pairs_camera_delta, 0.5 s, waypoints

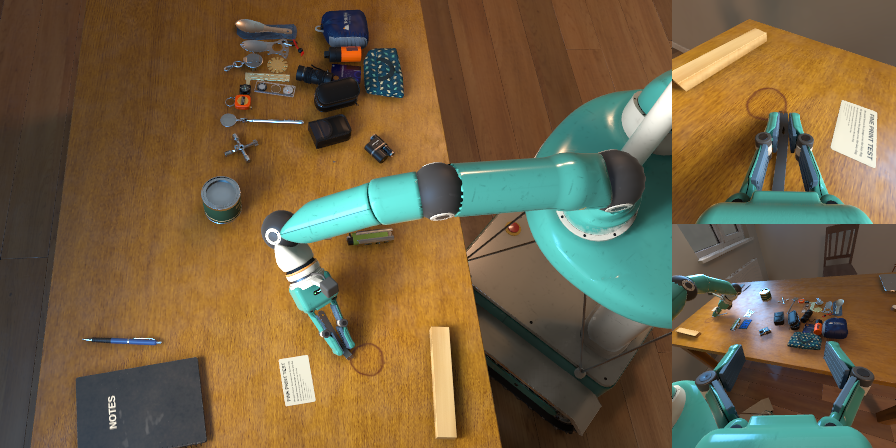R 360 -503 1387, -89 46 5, -37 -76 54, 96. L 10 217 1275, 46 88 12, -83 47 -31, 12. Camera 1239, 6 -48 -88

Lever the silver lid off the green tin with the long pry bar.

R: position x=-1 y=+0 z=+0 | L: position x=-11 y=-40 z=-36 rotation rx=+2.4 ry=+3.2 rz=+9.5 grip=-12
